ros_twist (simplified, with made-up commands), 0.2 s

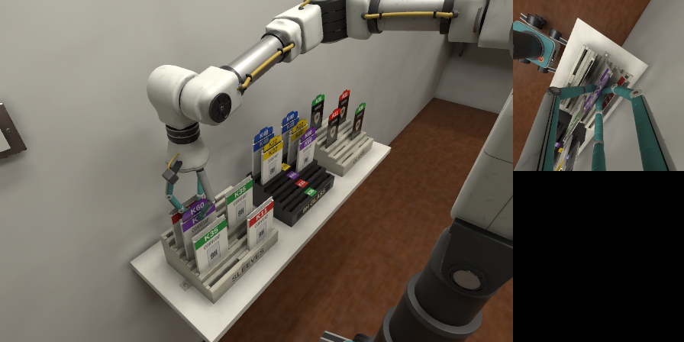R 489 153 199, 1 -1 -100, 100 0 1, 2, tips 0 -11 199, 3 4 199, -5 4 199. Base. Camera 65 448 698, 51 -61 -60, -76 -65 0

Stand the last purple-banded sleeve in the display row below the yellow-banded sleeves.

twist: {linear: {x: -0.002, y: -0.002, z: 0.123}, angular: {x: 0.00, y: 0.00, z: 0.00}}
gripper: {position: 0.005}
thumb: {thumb_x: 0.000, thumb_y: 0.000, thumb_z: 0.000}
index: {index_x: 0.000, index_y: 0.000, index_z: 0.000}
middle: {middle_x: 0.000, middle_y: 0.000, middle_z: 0.000}
cmd_vel: {linear: {x: 0.000, y: 0.000}, angular: {z: 0.00}}
